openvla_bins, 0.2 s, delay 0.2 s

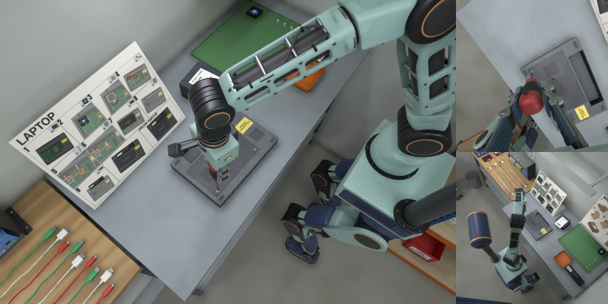R -28 46 743, 0 44 90, -58 -73 36, 31. Base. Camera 884, 0 -45 -89

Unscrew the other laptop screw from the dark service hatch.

128 129 128 129 166 208 1 128 128 128
